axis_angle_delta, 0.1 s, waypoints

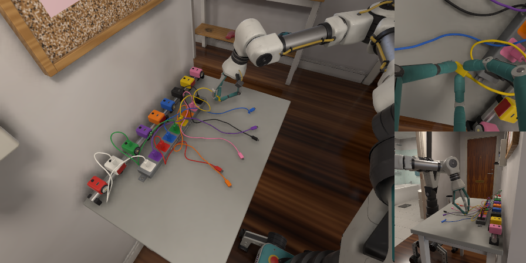R 532 -413 65, 30 2 -95, 95 7 30, 11, tips 0 -12 198, 11 5 198, -10 5 198. Base. Camera 277 201 681, 32 -53 -79, -88 -47 -4

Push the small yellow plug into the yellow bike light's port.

position: -4.3 -1.6 0.0; rotation: -0.14 0.89 0.43 19.5; gripper: 0.0; thumb: 0.0 0.8 -0.3; index: -1.3 -0.6 -0.5; middle: 1.3 -0.5 -0.5
base: 0.0 0.0 0.0
